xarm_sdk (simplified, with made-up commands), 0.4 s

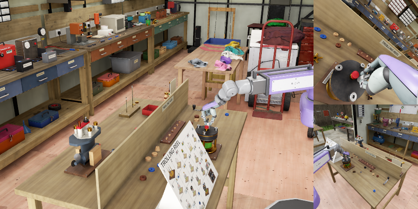R 610 269 158, -5 0 -100, 98 -18 -5, 8, tips 16 36 122, 25 59 122, 5 58 123, -8 29 64, -17 31 57. Base. Camera 296 1930 907, 32 -88 -36, -94 -34 0
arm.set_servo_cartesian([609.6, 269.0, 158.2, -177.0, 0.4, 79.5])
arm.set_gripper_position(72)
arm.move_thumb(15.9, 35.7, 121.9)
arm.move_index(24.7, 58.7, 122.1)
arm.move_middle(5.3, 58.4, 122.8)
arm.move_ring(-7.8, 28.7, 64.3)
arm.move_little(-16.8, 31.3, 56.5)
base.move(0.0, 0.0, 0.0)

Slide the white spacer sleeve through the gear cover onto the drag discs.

arm.set_servo_cartesian([607.6, 268.3, 152.7, -176.7, 0.5, 79.4])
arm.set_gripper_position(0)
arm.move_thumb(16.9, 43.8, 118.9)
arm.move_index(22.7, 51.8, 120.1)
arm.move_middle(5.3, 52.6, 120.3)
arm.move_ring(-8.2, 28.7, 63.5)
arm.move_little(-16.2, 30.9, 57.9)
base.move(-0.1, -0.1, 0.0)
